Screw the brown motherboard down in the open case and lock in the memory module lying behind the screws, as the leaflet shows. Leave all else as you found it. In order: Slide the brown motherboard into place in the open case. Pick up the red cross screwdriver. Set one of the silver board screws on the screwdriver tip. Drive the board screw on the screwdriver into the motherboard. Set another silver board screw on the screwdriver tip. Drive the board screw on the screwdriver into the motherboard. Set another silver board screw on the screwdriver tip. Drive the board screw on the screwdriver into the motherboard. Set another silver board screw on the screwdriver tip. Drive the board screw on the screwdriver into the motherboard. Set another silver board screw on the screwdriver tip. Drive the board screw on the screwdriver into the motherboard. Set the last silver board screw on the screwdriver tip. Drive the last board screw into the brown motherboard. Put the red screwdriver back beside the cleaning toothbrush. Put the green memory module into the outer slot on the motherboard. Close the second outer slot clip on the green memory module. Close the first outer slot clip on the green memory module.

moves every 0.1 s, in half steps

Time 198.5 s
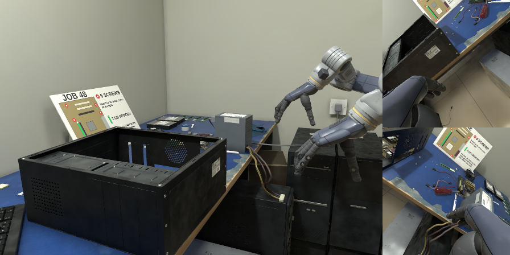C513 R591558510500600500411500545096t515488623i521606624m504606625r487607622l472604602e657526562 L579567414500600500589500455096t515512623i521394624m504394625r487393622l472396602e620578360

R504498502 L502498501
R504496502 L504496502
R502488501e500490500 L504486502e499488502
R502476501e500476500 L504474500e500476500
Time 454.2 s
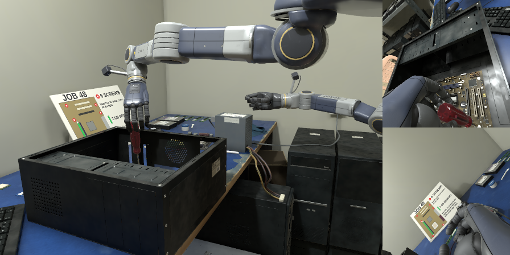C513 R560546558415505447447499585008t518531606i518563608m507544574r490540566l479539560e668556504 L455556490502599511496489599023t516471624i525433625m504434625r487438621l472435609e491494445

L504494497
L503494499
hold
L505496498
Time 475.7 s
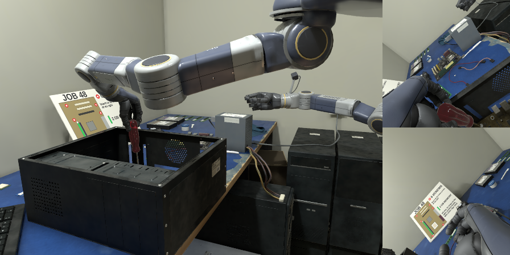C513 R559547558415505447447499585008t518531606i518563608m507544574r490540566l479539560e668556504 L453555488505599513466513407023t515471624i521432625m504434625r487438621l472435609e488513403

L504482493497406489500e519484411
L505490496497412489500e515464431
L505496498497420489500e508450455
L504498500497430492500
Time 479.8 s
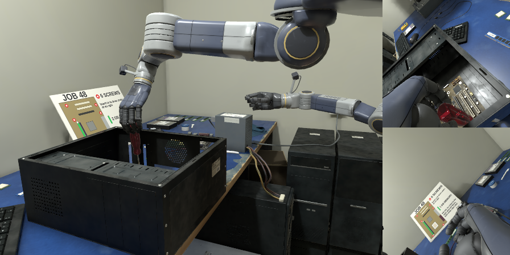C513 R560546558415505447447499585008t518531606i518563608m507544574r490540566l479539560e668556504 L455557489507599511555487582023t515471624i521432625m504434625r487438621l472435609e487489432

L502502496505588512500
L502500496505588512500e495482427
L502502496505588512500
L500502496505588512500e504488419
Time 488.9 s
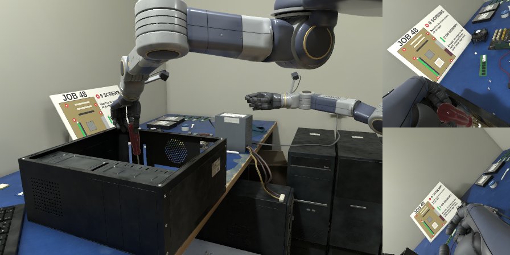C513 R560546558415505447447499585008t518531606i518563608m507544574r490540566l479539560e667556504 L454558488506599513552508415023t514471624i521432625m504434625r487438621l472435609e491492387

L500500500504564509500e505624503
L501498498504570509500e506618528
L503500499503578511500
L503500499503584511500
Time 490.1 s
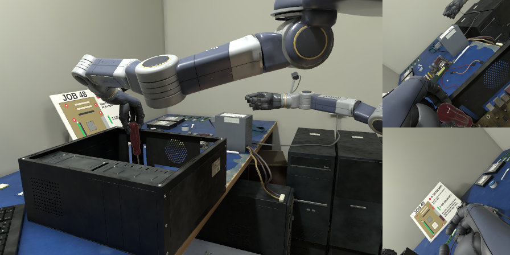C513 R559546558415505447447499585008t518531606i518563608m507544574r490540566l479539560e668556504 L454557488506599513444514418023t514471624i521432625m504434625r487438621l472435609e488513409

L500478496497452494500e506496445
L503476495494414490500e519506408
L505482494497406489500t505463483e519490411
L506490497498412490500e516472430
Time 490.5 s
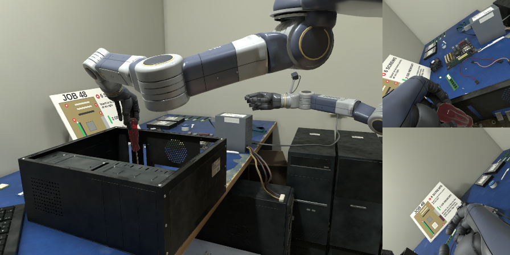C513 R559546558415505447447499585008t518531606i518563608m507544574r490540566l479539560e668556504 L454554488506599512493512401023t514471624i521432625m504434625r487438621l472435609e490512393

L504496500497420489500e510456451
L504498502497428492500
L504498502497434492500
L504496500497436492500e495428504
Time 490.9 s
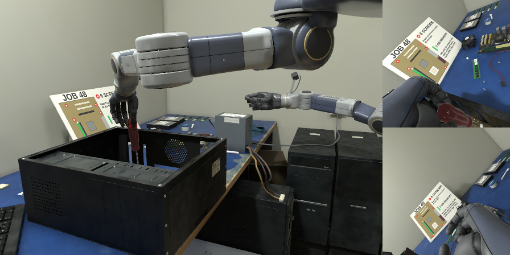C513 R559546558415505447447499585008t518531606i518563608m507544574r490540566l479539560e668556504 L454554488506599512543509410023t514471624i521432625m504434625r487438621l472435609e492501386

L505496498497436492500e492420520
L505496498497436492500
L504498500497436492500
L504498502497426489500
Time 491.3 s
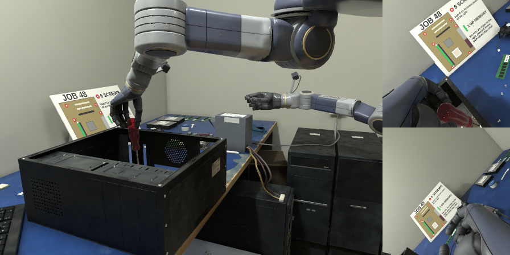C513 R560546558415505447447499585008t518531606i518563608m507544574r490540566l479539560e667556504 L454554488506599513584502445023t514471624i521432625m504434625r487438621l472435609e490488390

L504496502495412488500e482478569
L504496502495402488500
L504496502493396487500e485488603
L504498502494392486500
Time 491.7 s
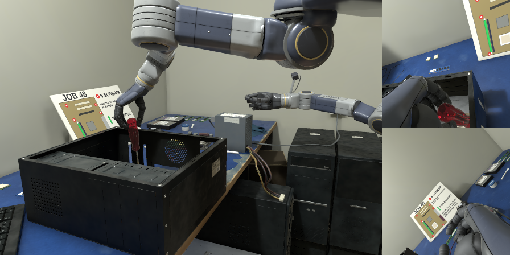C513 R559546558415505447447499585008t518531606i518563608m507544574r490540566l479539560e667556504 L454553488505599513599493514023t514471624i521432625m504434625r487438621l472435609e486485408

L504496502494390486500e497510609
L506498501493390483500t506463483
L506498501493392483500
L504500500492394485500e518528600
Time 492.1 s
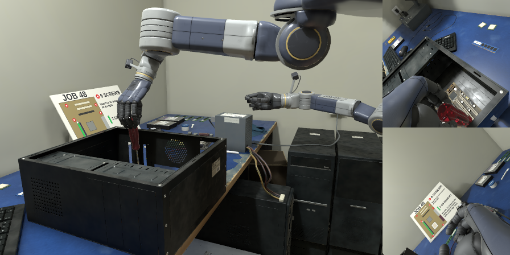C513 R559546558415505447447499585008t518531606i518563608m507544574r490540566l479539560e668556504 L454553489505599513554486583023t515471624i521432625m504434625r487438621l472435609e487489430

L504500500494400486500
L504500500495414488500
L505508498497452494500
L505512498499486497500
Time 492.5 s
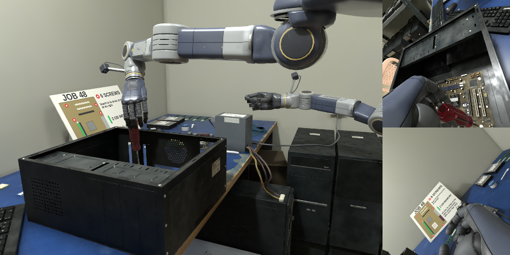C513 R559546558415505447447499585008t518531606i518563608m507544574r490540566l479539560e668556504 L454554489505599512497488599023t515471624i521432625m504434625r487438621l472435609e491494445

L503510499
L503506499
hold
hold
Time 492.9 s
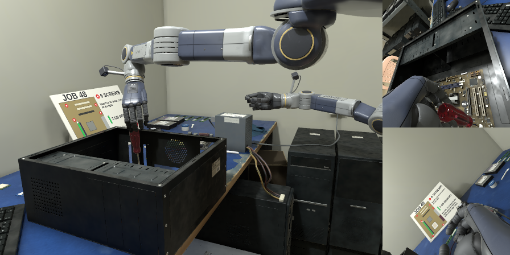C513 R559546558415505447447499585008t518531606i518563608m507544574r490540566l479539560e668556504 L454556490506599512496488599023t515471624i521432625m504434625r487438621l472435609e491495445

hold
L504500497
L505504498
L504504500
L503502499
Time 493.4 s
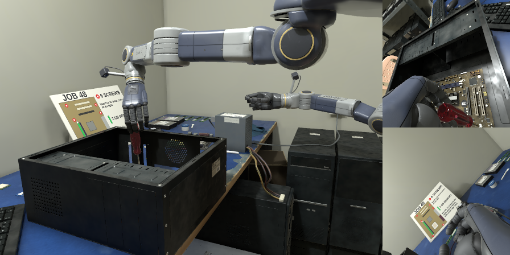C513 R559546558415505447447499585008t518531606i518563608m507544574r490540566l479539560e668556504 L455557490506599512496488599023t515471624i521432625m504434625r487438621l472435609e491496445

L503502499
hold
hold
hold
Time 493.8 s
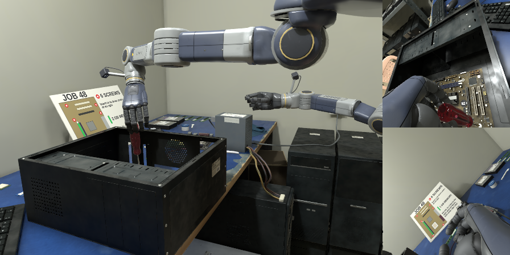C513 R560546558415505447447499585008t518531606i518563608m507544574r490540566l479539560e668556504 L454557490506599512496488599023t515471624i521432625m504434625r487438621l472435609e491496446

Re499498502 L504502497502532505500e491488477
L505502496504566509500
L504502493504578509500
L503502495504578509500e485482442
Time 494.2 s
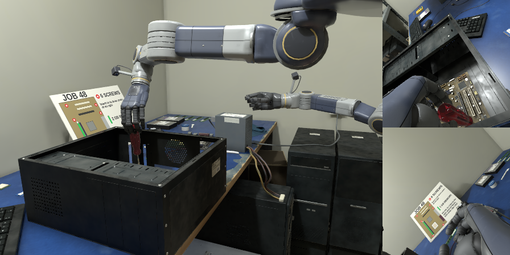C513 R560546558415505447447499585008t518531606i518563608m507544574r490540566l479539560e668556504 L455557489505599512535487593023t515471624i521432625m504434625r487438621l472435609e488493436

L503502495504578509500
L505502496503580511500i499527489m500512495e490478436
L505502496505580512500
L503502495504578509500
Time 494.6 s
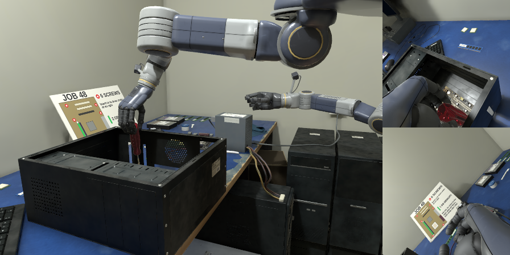C513 R560546558415505447447499585008t518531606i518563608m507544574r490540566l479539560e668556504 L455558489505599513582489556023t515471624i520432625m503435625r487438621l472435609e486488421

L503502495504578509500e500492430
L502502496504578509500
L502502496504578509500e507496429
L502502496506574510500
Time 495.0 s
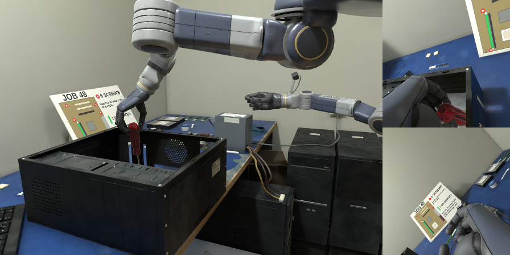C513 R560546558415505447447499585008t518531606i518563608m507544574r490540566l479539560e668556504 L455558488506599512600494500023t516471624i520432625m503435625r487438621l472435609e487486405

L502500496503546506500t503463483m502511496
L503500499501516503500
hold
hold
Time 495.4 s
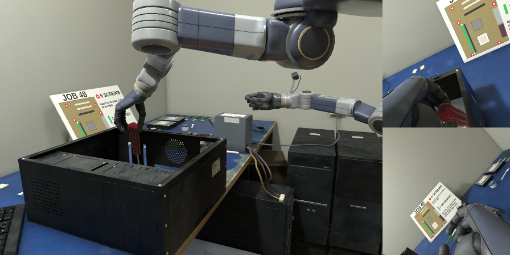C513 R559546558415505447447499585008t518531606i518563608m507544574r490540566l479539560e668556504 L455558488505599513598497479023t515471624i520432625m504434625r487438621l472435609e488487400

L504502497503526504500e505500482
L502502496503552506500
L501502494503562506500
L500502496503564506500e510514463
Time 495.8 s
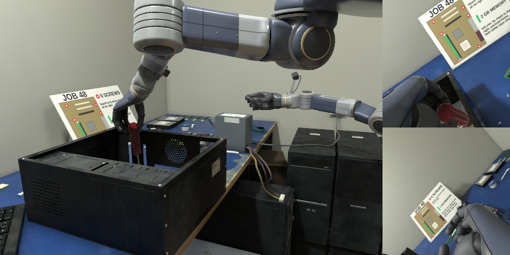C513 R560546558415505447447499585008t518531606i518563608m507544574r490540566l479539560e668556504 L455558488506599513586501450023t515471624i520432625m504434625r487438621l472435609e489488393

L501502498504562509500
L500502500504558509500
L501502498503556506500
L501502498503558506500
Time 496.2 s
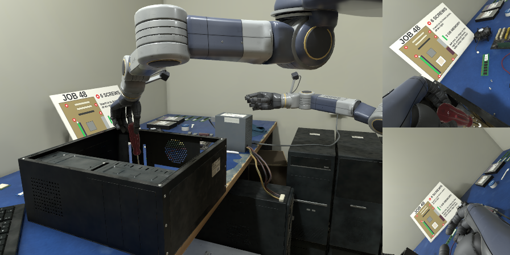C513 R560546558415505447447499585008t518531606i518563608m507544574r490540566l479539560e668556504 L454558488506599513555507417023t515471624i520432625m504434625r487438621l472435609e491495387

L501502498503544506500e503550499
Re497500501
L504502497500504500500
hold
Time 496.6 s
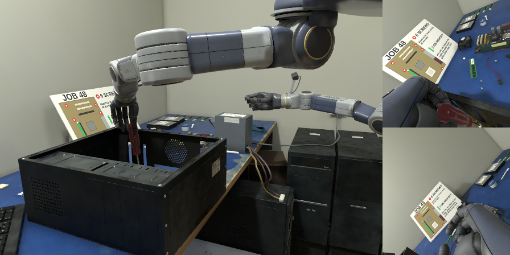C513 R559547558415505447447499585008t518531606i518563608m507544574r490540566l479539560e667556504 L454558488506599513538510408023t515471624i520432625m504434625r487438621l472435609e492501386

L503500499
hold
L501502498501518503500e498514508
L501500498502546505500
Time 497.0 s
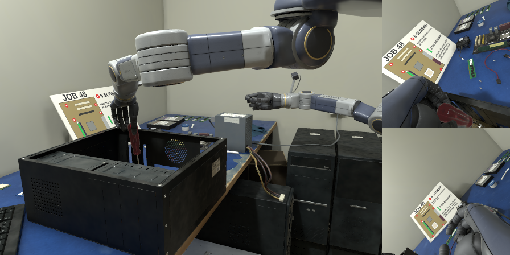C513 R560546558415505447447499585008t518531606i518563608m507544574r490540566l479539560e667556504 L454558488505599513533511406023t515471624i520432625m504434625r487438621l472435609e492503387

L503500499503560508500
L502502501503562508500
L502502501503564508500e487520552
L504502502503564506500
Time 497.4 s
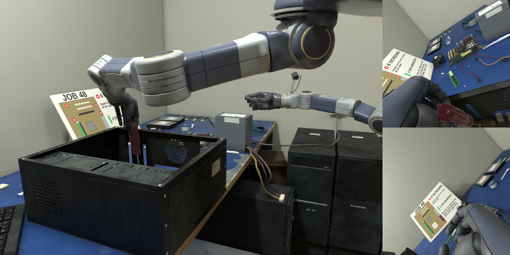C513 R559546558415505447447499585008t518531606i518563608m507544574r490540566l479539560e667556504 L454558488506599513486514402023t515471624i520432625m504434625r487438621l472435609e490511395

L502500501503564508500
L502502501503562508500e486492574
L504500500502544505500t502463483
L504500500501520503500
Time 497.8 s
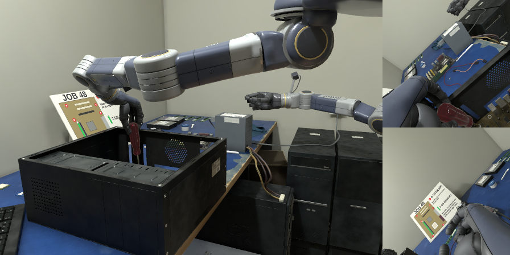C513 R559546558415505447447499585008t518531606i518563608m507544574r490540566l479539560e667556504 L454558489506599513446514417023t516471624i520432625m504435625r487438621l472435609e487510408

hold
hold
L502494496
L502486496498492499500
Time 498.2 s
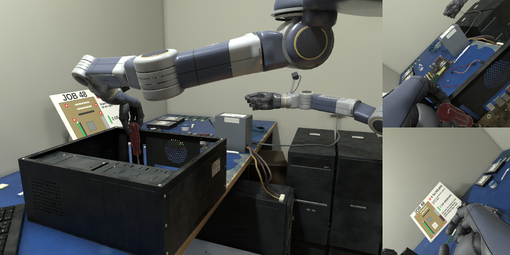C513 R559546558415505447447499585008t518531606i518563608m507544574r490540566l479539560e667556504 L454558488506599513445514418023t516471624i520432625m504435625r487438621l472435609e487510408

L500478496497454494500e507494447
L501474494494414490500e517490407
L504480493495406488500e520476409
L506490497498412490500e514454435
